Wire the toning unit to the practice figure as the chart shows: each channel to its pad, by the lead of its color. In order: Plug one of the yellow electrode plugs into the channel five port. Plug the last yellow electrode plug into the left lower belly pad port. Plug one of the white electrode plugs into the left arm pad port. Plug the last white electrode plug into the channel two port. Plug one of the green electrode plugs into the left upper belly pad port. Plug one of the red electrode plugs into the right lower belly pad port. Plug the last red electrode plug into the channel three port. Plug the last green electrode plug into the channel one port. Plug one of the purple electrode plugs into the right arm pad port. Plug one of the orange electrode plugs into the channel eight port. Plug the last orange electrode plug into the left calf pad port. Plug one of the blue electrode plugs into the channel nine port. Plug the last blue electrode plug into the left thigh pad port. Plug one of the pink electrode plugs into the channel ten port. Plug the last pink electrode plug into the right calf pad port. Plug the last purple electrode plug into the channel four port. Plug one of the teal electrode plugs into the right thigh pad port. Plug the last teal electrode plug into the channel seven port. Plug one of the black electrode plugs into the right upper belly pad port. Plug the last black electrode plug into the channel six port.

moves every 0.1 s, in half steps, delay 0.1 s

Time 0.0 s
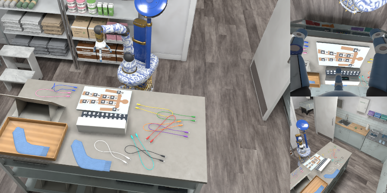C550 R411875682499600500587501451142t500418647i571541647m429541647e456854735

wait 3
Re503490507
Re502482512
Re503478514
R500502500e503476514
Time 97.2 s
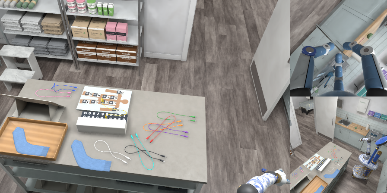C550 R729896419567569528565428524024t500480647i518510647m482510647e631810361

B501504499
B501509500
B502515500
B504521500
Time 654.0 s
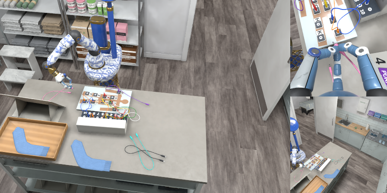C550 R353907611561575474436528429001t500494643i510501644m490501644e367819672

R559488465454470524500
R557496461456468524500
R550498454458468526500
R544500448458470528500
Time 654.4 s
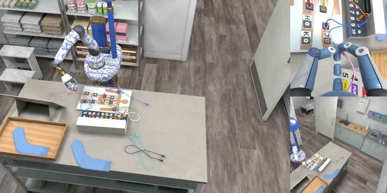C550 R365906601554575463454489412001t500494643i510501644m490501644e373815678

R537500443458470530500
R533500437459470532500e517500493
R531500433459470534500e517502487
R530500429461470535500
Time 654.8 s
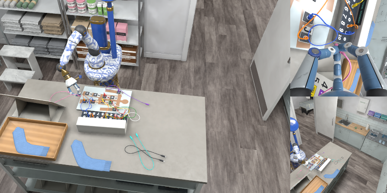C550 R373906587547574452483454413001t500494643i510501644m490501644e377815676

R528500425463472537500
R530506421463472537500
R531526417465472537500
R530546421469476537500
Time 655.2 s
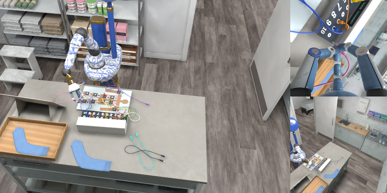C550 R380908569539571441519432429001t500494643i510501644m490501644e378819669

R521560444478486526500t500516490i473489480m527489480
R512566471489494511500
R503558490t500516489
R500544496t500517489
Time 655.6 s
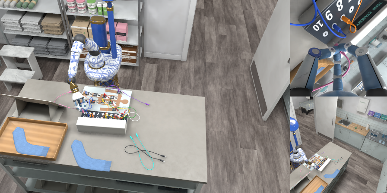C550 R383921561535570437533428438001t500494643i510501644m490501644e375825660

R498522500
hold
Ri472489479
Rm528488479
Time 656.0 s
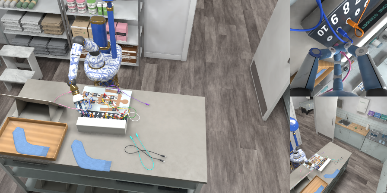C550 R383924561535569437532428438001t500495643i510501644m490502644e374826659

R500500500
R500504500i472488479
R500508500
R500510498500502502500
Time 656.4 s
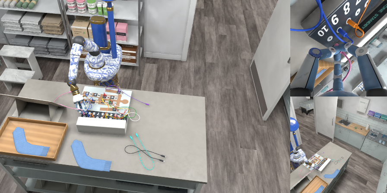C550 R383925560535569437532428438000t500495643i510501644m490501644e374827658

R500510498
R500508500
R500506500
R500504500
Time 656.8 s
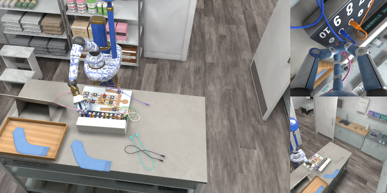C550 R383927560534570437532428438000t500495643i510501644m490501644e374828657

R500504500
hold
R500502500
hold
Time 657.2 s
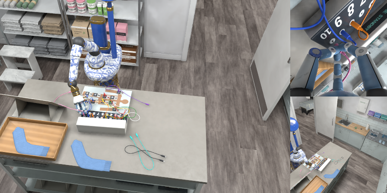C550 R383928560534570437532428438000t500495643i510501645m490501644e374828657

R500502500
hold
R500502500
hold
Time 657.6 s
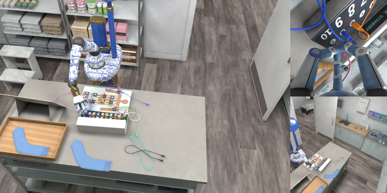C550 R383928560534570437532428438000t500495643i510501645m490501644e374828657

hold
R500502500
hold
R498502500
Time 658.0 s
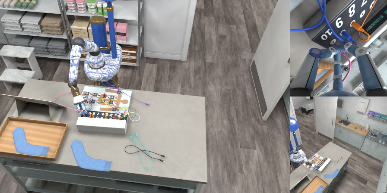C550 R383928560534570437532428438000t500495643i510501645m490501645e374828657

hold
R500502500
hold
R500500500
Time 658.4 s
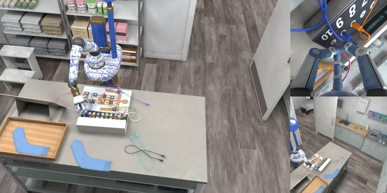C550 R383929560534570437532428438000t500495643i510502645m490501645e374828656

hold
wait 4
Rt500518488i470487476m530487476
R500504500t500521485i467485472m533485472
R500510498t500521484i467485470m533485470
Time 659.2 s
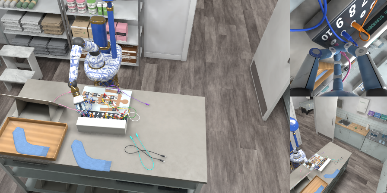C550 R383929560534570437532428438000t500496643i510502645m490502645e374829656

R500514498t500521484m534485470
R500516500502500500500
R500514500
R500516502t500520485i466483470m534484470
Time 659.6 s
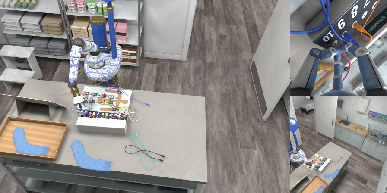C550 R383930560534569437532428438000t500497642i510503645m490502645e373829655

R500518502
R500520502
R500520502
R498520500i466482469
